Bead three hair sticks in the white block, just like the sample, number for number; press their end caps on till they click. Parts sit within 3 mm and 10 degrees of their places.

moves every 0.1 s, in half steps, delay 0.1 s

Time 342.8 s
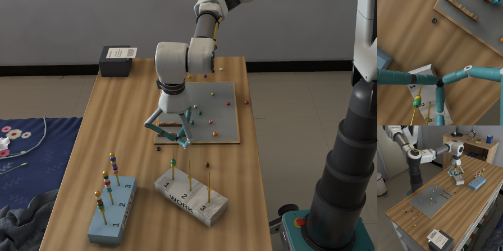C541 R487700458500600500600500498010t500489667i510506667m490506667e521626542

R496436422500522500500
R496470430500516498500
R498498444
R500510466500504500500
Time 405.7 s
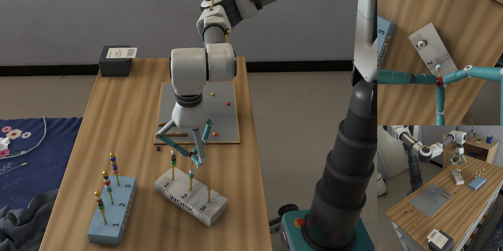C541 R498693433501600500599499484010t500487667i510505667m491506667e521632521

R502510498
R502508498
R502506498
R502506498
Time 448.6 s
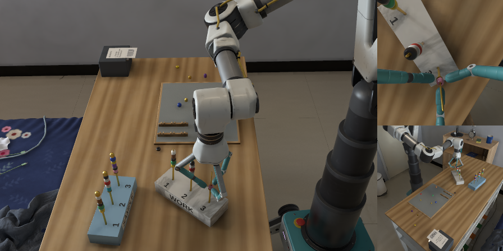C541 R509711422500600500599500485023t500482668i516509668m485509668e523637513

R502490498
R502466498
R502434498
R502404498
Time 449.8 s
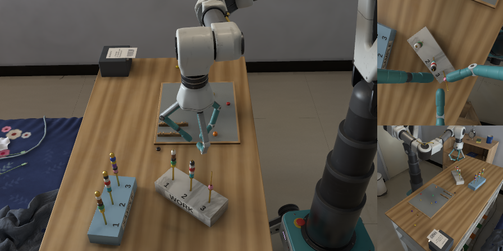C541 R498682440500600500597499474024t500482668i516509668m485509668e518623528

R434520602502520500500
R434538600502522500500
R440554594500522500500
R444570586500522500500
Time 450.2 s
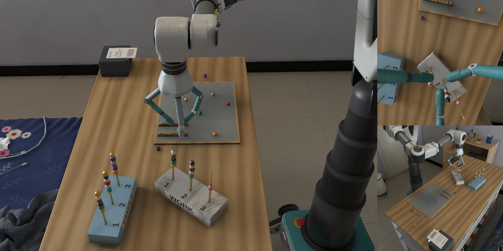C541 R486687457501600500592499462024t500482668i516509668m485509668e521625542

R450584576500522502500
R456596566502522502500e522530536
R462602560502520502500
R464606556500520500500
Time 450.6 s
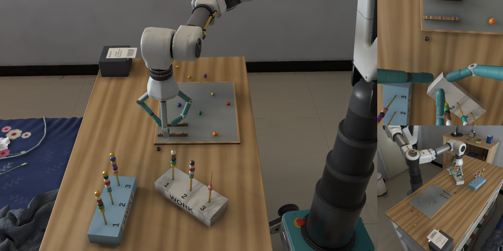C541 R478703470501600500587499450024t500482668i516509668m485509668e524630549

R466604554500520500500
R468598550500520502500
R472586544500518502500
R478570534500514502500
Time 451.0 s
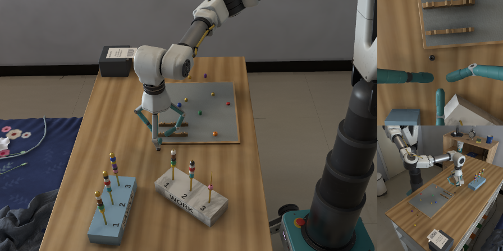C541 R472721479501600500580499440024t500482668i516509668m485509668e528637550

R486556526500510502500
R490546516
R496538510
R500522504
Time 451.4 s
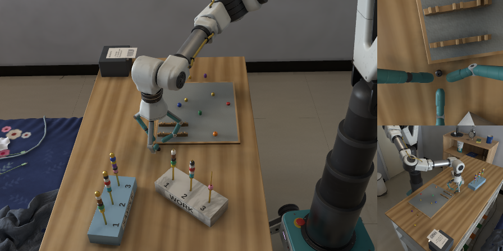C541 R469730483501600500577499437024t500482668i516509668m485509668e530640550

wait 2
R502498498
hold
R502502498i499500500m501499500
R502514498t500503498i497498498m503498498
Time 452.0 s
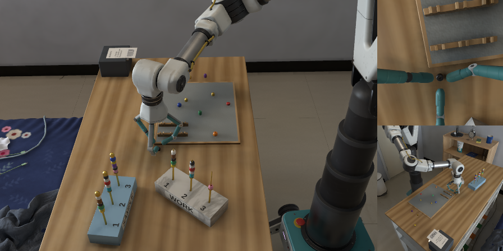C541 R469732483500600500578499437024t500482668i516509668m485509668e530641550

R502524498t500501500i499500500m500499500
R502530498t500503499i497498499m503498499
R502524498t500500501i500500501m500500501
Rt500501500i498499500m502499500
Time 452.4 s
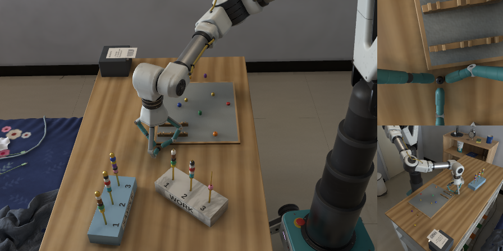C541 R469736483501600500578499437018t500484667i513508667m487507667e531643548

Rt500500501i500500501m499501501
hold
hold
Rt500503501i496498500m504498500
Rt500504501
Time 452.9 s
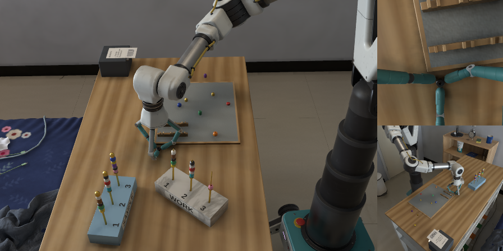C541 R469737483500600500578500437016t500485667i512507668m487508668e531643548

Rt500504501i496497500m504497500
Rt500500501i499500500m500499500
Rt500501499i497498498m503498498
hold
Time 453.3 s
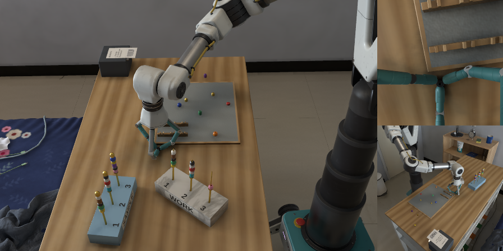C541 R469737483500600500578500437011t500488667i510506668m490506668e531643548

Rt500502499i497498498m504498498
R504496500
R504486500m503499499
R502462500
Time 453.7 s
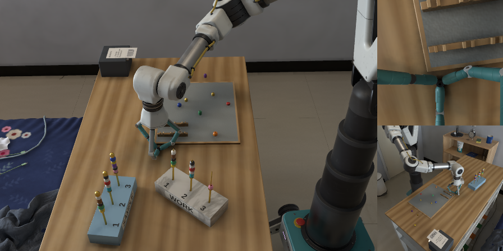C541 R469737483500600500578499437010t500488667i510505667m490506667e531643548

R502432496
R504404492
R512390484500498500500e482454518
R522384468502492500500
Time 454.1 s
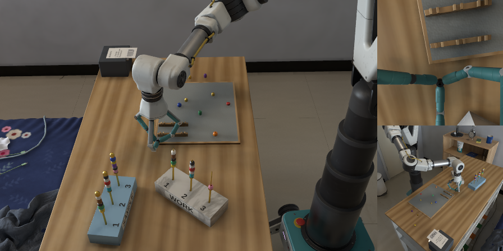C541 R470723482500600499578500437010t500488667i510505667m490506667e529638552

R534388452502484498500
R546398434500480498500
R552406424500478498500
R558416418500476498500
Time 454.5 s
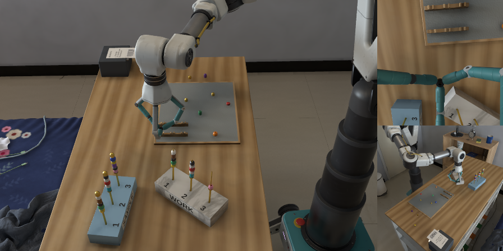C541 R476705473500600500584500445010t500488667i510505667m490506667e525631550

R560424414502476500500
R564434408500476500500
R566446404500476500500
R568458400500476498500
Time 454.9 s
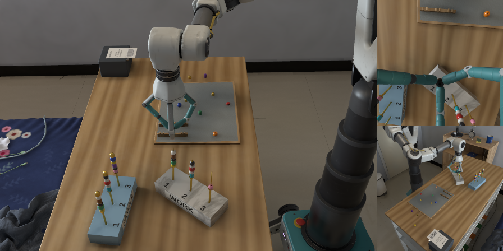C541 R486693457500600500591500458010t500488667i510505667m490506667e522628542

R570470398500476498500
R572482394500476498500
R574490396500476500500
R572496398500478500500
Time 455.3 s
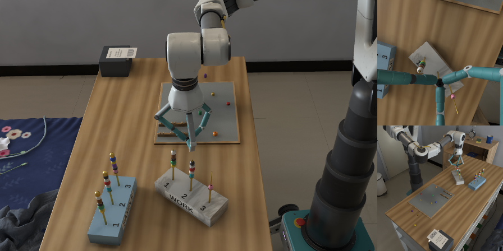C541 R498689440501600500596499472010t500488667i510505667m490506667e519628528

R566498406500480500500
R554500422500482500500
R542504440500486500500
R530510458
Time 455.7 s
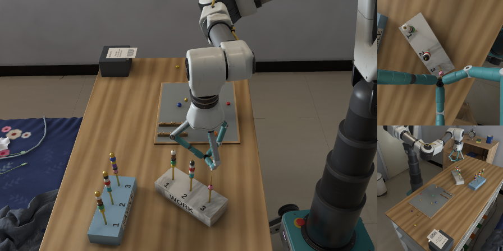C541 R508690425500600501598500482010t500488667i510505667m490506667e519628515

R520514472498496500500
hold
R506506494
hold
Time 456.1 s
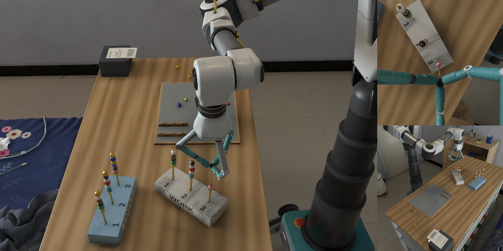C541 R510692422501600500599499484010t500488667i510505667m490506667e520629513

hold
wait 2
R500504500
R500508502
R498512504
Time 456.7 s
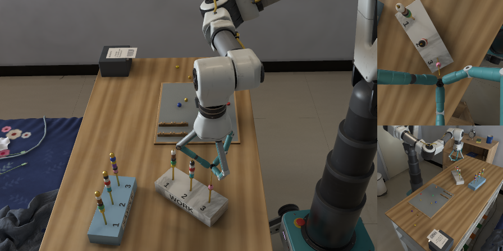C541 R510693422501600500599499484010t500488667i510505667m490506667e520630513

R500512504
R500512502
R502510500
R502508498
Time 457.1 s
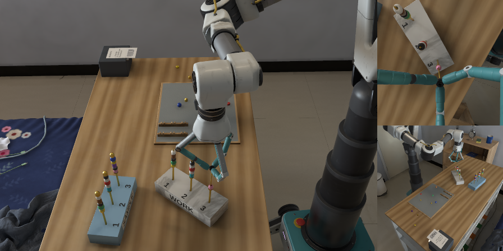C541 R510695423501600500599499484010t500488667i510505667m490506667e521631514

R502508498
R502508498
R502508498
R502510498
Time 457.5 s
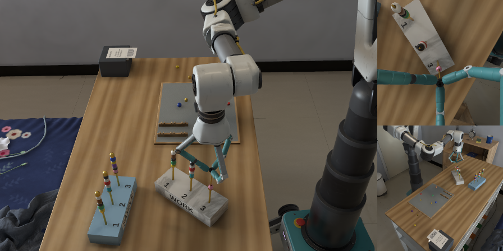C541 R510696423501600500599499484010t500488667i510505667m490506667e521632514

R502512498t500502499i497500500m502498499
R502512498
R502512498
R502512498
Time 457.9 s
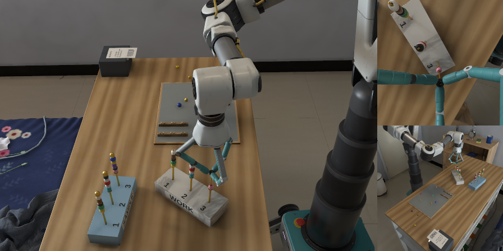C541 R510699423501600500599499484010t500488666i509506668m490505667e521633514

R502514500i498498498
R502514498
R502512498
R502512498
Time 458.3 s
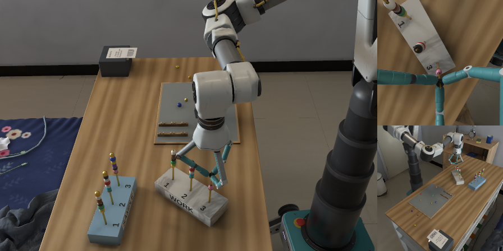C541 R510701423501600500599499484010t500488667i509506667m490505667e522634514

R502512498
R502512500
R502512500
R502512498
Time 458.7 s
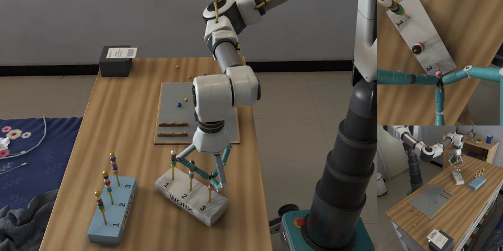C541 R510704423501600500599499484010t500488667i509506667m490505667e522635514

R502514498
R502514498
R502514498m503499498
R502512498
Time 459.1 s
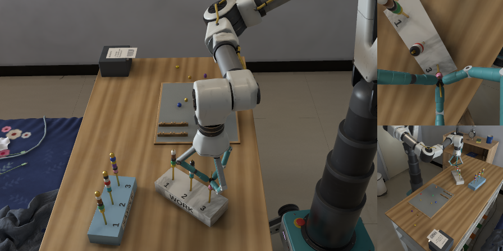C541 R510706423501600500599499484010t500488667i509506667m490505667e523636514

R502512498
R502512498
R502510498
hold
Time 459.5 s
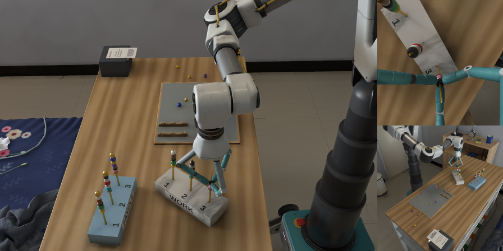C541 R510709423501600500599499484010t500488667i510505667m490505667e523637514

hold
hold
Rm502500499
Rt500501500i499499500m501500500
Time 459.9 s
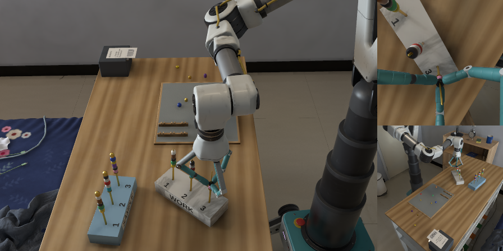C541 R510709423501600500599499484010t500488667i510505667m490506667e523637514

Rt500499500i501500500m499500500
Ri501501500m499500500
Rt500498500i502501500m498501500
Rt500497500i502502500m498501500
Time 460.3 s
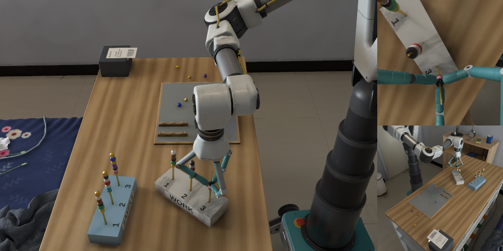C541 R510709423501600500599499484013t500487667i511506668m489506667e523637514

Rt500495500i505503500m496503500
Rm496502500
Rm497502500
Rt500499501
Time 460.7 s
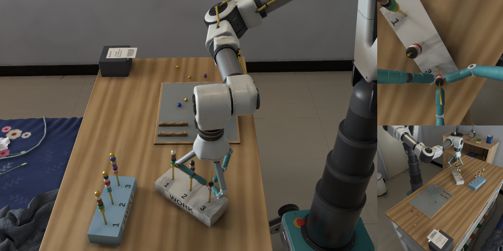C541 R510709423501600500599499484023t500482667i516509668m484509668e523637514

R502496500
R502476500
R502446498
R502412498e480456500
R502388500
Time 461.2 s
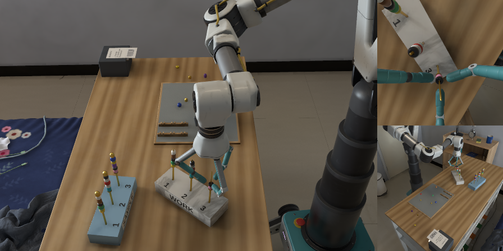C541 R509704423500600500599500484024t500481668i516509668m484509668e522634514

R502380512
R502384526e470420526
R502412558502496500500e474426558
R500442588502490500500
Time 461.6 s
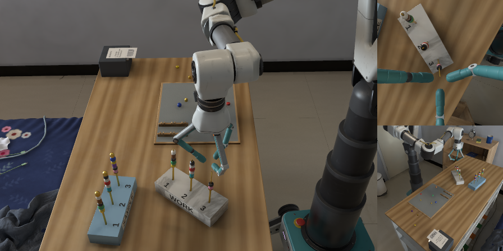C541 R509684426500600499599500484024t500481668i516509668m484509668e517621518

R502472616502486498500
R503488626500486498500
R503496630500486498500
R503498630502486498500
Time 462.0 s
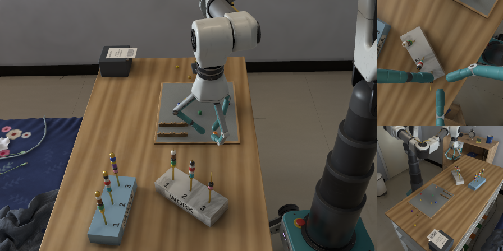C541 R509679445500600499600500492024t500481668i516509668m484509668e518619539

R503498630502486500500
R503498630502486500500
R503498630502486500500
R503498630502486500500
